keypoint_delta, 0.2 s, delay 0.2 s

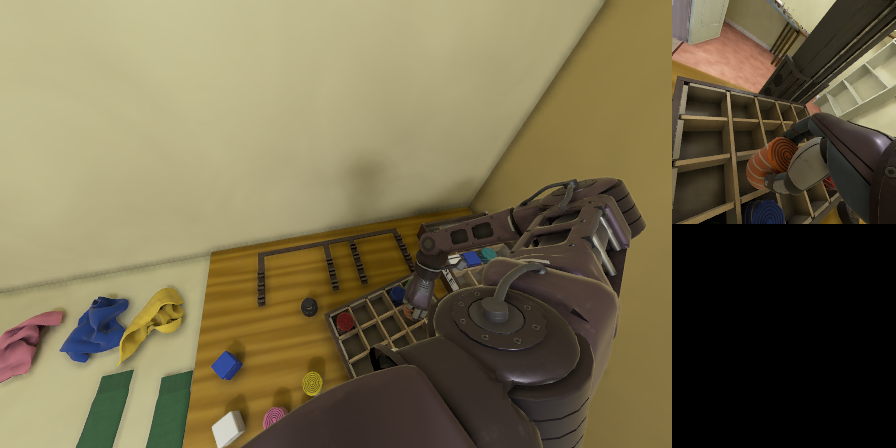R 226 639 214, 1 100 0, -35 0 -94, 35, tips 13 14 105, 20 62 106, 5 62 105, -9 34 55, -18 33 49. Base. Camera 1586, 0 78 63, 100 0 0

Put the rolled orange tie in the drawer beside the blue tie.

R501550499498501497502501505t500502500i500499500m500499500r500500500l500500500
